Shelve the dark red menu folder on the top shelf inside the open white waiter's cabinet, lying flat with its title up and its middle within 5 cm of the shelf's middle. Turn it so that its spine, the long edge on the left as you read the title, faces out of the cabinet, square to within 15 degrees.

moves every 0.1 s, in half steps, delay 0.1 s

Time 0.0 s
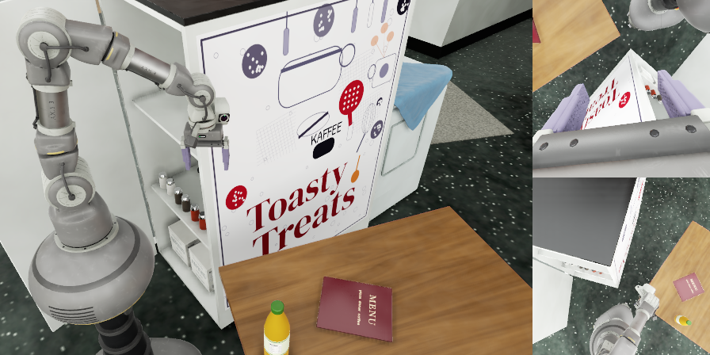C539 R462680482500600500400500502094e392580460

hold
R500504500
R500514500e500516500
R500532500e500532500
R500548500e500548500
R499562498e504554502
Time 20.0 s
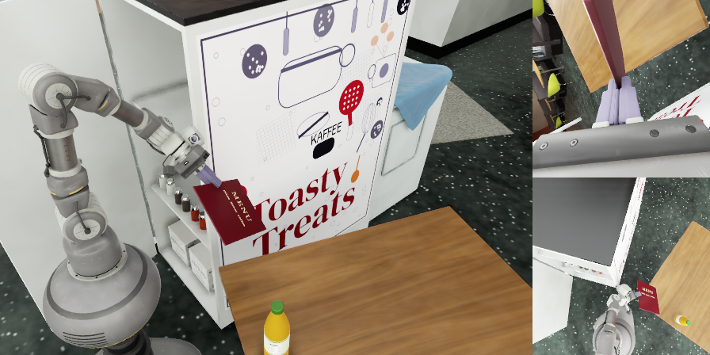C539 R464705494569569477430572504005e381609460

R371464550503490500500e424504456
R373466553502488499500
R374468558503486498500
R376472561503484498500
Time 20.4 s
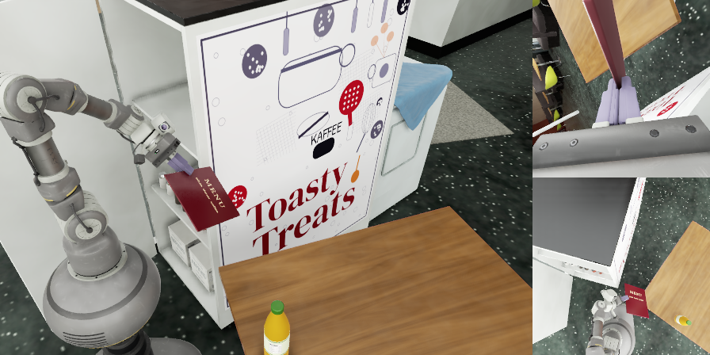C539 R443699501570569482430572501005e368610452

R377472568505482497500
R378476574504480495500
R380476580504478492500e503500508
R383480583504476492500e513496522
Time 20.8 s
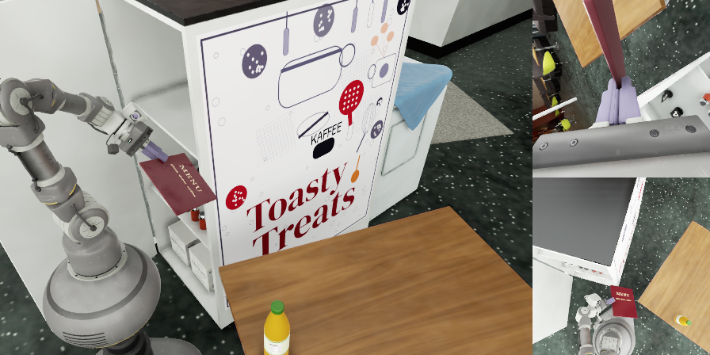C539 R423695512573567491432573496005e364610447

R386480588506472491500
R388484594507468490500
R393488601509466489500
R397492607509462489500
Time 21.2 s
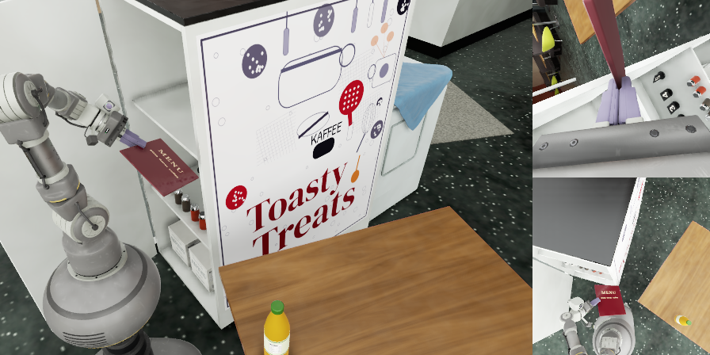C539 R405691526578563503438577489005e367610452

R404496610511460487500
R414500610512456486500
R426506609514456485500
R439510607514456485500
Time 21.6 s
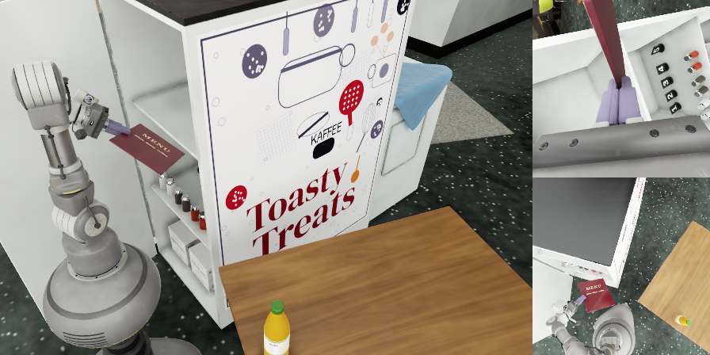C539 R389690543579556524447583481005e378610468

R451516601516456484500
R464522597517456483500
R477528592517458483500e524530579
R489532589519458482500e526532577
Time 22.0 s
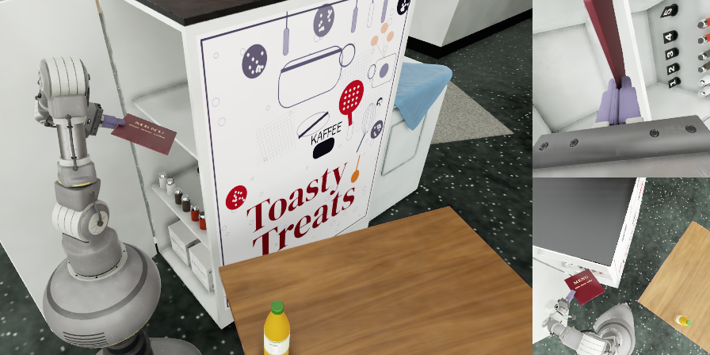C539 R381693560575546547461589476005e383614484

R501538585520460483500
R511544581522460482500
R520550577522460482500
R529556575523462481500
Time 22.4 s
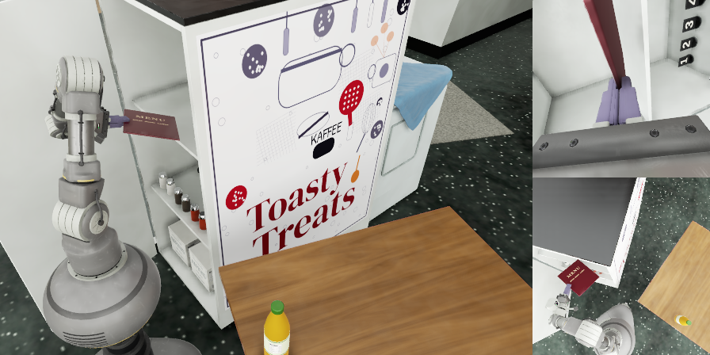C539 R381699574566532568475595479005e387619496

R535558571524464483500
R539560568524466483500e551572586
R536556565523468484500
R533550560521470485500
